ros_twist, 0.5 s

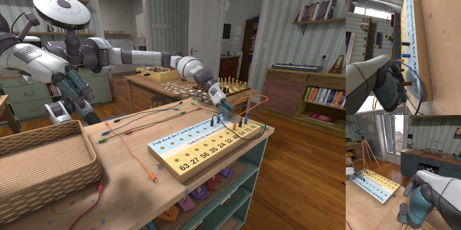R 762 -278 239, 1 49 -87, 100 -2 0, 11, tips 24 36 133, 26 81 135, 8 54 93. L 1028 273 58, 71 27 -65, -42 90 -9, 0, tips 21 -47 130, 28 -71 136, 8 -55 82. Camera 1193 -468 372, -53 74 -41, 82 58 -2

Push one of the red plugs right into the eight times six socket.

right_twist: {linear: {x: 0.005, y: 0.258, z: -0.045}, angular: {x: 0.06, y: 0.00, z: -0.13}}
right_gripper: {position: 0.011}
right_thumb: {thumb_x: 0.000, thumb_y: 0.000, thumb_z: 0.000}
right_index: {index_x: 0.000, index_y: 0.000, index_z: 0.000}
right_middle: {middle_x: 0.000, middle_y: 0.000, middle_z: 0.000}
left_twist: {linear: {x: -0.017, y: -0.016, z: 0.042}, angular: {x: 0.00, y: 0.00, z: 0.00}}
left_gripper: {position: 0.012}
left_thumb: {thumb_x: -0.002, thumb_y: 0.018, thumb_z: 0.004}
left_index: {index_x: -0.005, index_y: -0.020, index_z: 0.005}
left_middle: {middle_x: 0.000, middle_y: 0.000, middle_z: 0.011}
